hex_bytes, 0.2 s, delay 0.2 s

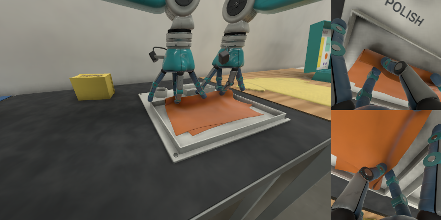R 189 122 361, 1 100 0, -17 0 98, 0, tips 0 -7 125, 83 0 119, 0 5 127, -83 0 119. L 32 123 302, 0 100 0, -8 0 100, 0, tips 0 -1 123, 75 0 122, 0 -15 123, -83 0 119. Base. Head 12 29. Camera 165, 0 48 88, 100 0 0

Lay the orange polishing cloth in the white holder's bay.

800800800800800800FFF800800800800800800800800800800800800800800800800800800FFF800800800800800800800800800800800800800800800800800
